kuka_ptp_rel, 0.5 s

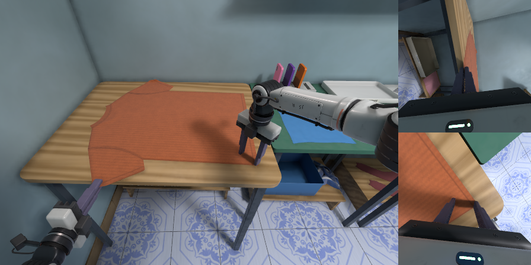R joints 84 15 -102 48 -85 76 -100, 606 -161 815, 0 0 -100, -73 -69 0, 58. L joints -28 17 7 110 18 -5 90, 476 343 803, 98 0 -20, 20 0 98, 3. Torso joints 357. Base. Head 2 42. Camera 153 3 1332, 74 3 -67, 4 -100 0

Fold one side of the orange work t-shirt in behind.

R: PTP_REL {A1 -0.22, A2 -0.11, A3 -0.03, A4 -0.21, A5 -0.09, A6 -0.29, A7 -0.06}
R: GRIP(46.2)
L: GRIP(6.2)
